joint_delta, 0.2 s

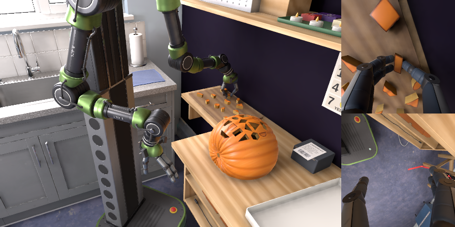R joints -7 -31 117 5 -107 16, 257 -203 67, 31 -6 -95, 94 -14 31, 126, tips 0 -75 146, 12 74 147, -12 74 147. L joints 69 8 73 37 -57 115, 302 650 33, 2 4 -100, 94 33 3, 15, tips 0 16 146, 12 -16 147, -12 -16 147. Torso joints 815. Base. Camera 626 -830 778, -39 76 -52, 90 45 -1

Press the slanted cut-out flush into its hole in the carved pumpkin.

Ri500500500m500500500 L500500500500500500485t500498499i500501499m500501499 B500500500
